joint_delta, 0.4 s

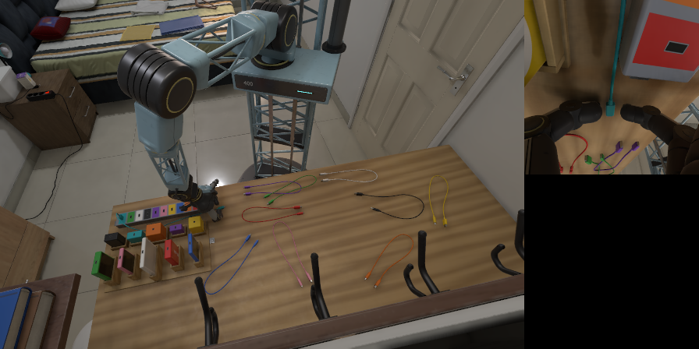R joints 10 74 -14 109 -125 -28 -108, 462 -143 12, -26 24 -94, -80 -59 8, 22, tips 0 -24 158, 30 125 157, 0 21 160, -30 125 156. Torso joints 727. Camera 904 253 1016, -54 -21 -81, -31 95 -4

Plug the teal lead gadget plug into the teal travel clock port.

R505507506495505509494501t500500500i500500501m500500500r500500500
